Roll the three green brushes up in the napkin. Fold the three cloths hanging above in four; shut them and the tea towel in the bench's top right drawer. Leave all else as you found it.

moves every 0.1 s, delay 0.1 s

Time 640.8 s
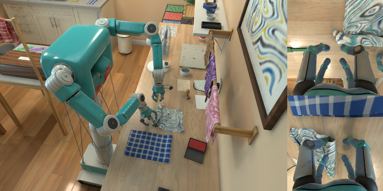C543 R504766474541591492451530582054t500467624i533500623m500534623r466500623e446705418 L516756521504600499555497417039t500526623i526500623m500474623r474500623e503651572

R500506501 L492495501499500497500
R500503501 L495496501
L498498501500500499500
hold
R499500499500500499500
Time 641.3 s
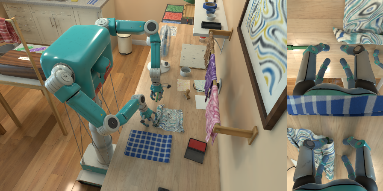C543 R504768475541591492451530582053t500467624i533500623m500533623r466500623e446705419 L514755522509600498555493417040t500526623i527500623m500473623r473500623e503648572

Ri501500501
hold
R500499499501501501500t500506500i497500501m500496501r505500500
R500497497505503503500i496500500m500495500
R501494494509505504500t500506500i495500500m500495500r506500500
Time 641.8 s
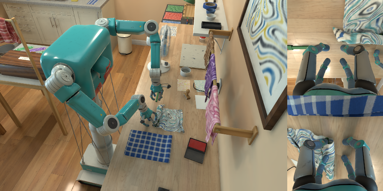C543 R504768475541591493452528583049t500470624i531500623m500532623r468500623e445705419 L514755522509600498555494417040t500526623i527500623m500473623r473500623e503648572

R500492492512506505500t500504500i494500500m500494500r506500500
R500491491513507506500t500504499i495500499m500495499r505500499
R500491492513507506500t500509497i489500496m500489496r511500496
R500492493512507506500t500501500i499500500m500498500r501500500
R500492492512507506500m500501501
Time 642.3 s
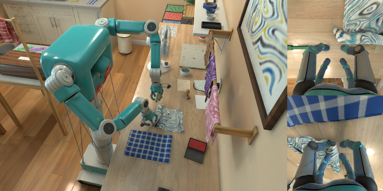C543 R504765471531595509461504592029t500479622i522500621m500522621r479500621e443705412 L514755521509600498555494417040t500526623i527500623m500473623r473500623e503648572

R500492492513507506500t500496501
R500493492513507506500
R500495494512507506500t500504500i496500500m500496500r504500500
R500497495512507506500t500503499i496500499m500496499r504500499
R500498496512507506500t500507498i491500497m500491497r510500497
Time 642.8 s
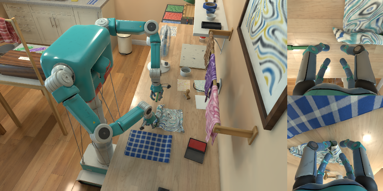C543 R505762467523594527474479594032t500478623i523500623m500523623r477500623e439705406 L514755521509600498555494417040t500526623i527500623m500473623r473500623e503648572

R501500496513507507500t500501500i499500500m500499500r501500500
R501501497513507506500t500504499i495500498m500495498r505500498
R501502498513507506500t500499502i501500502m500502502r498500502
R501502498512507506500t500502499i497500499m500497499r504500499
R501502498512507506500t500498500i503500501m500503501r497500501
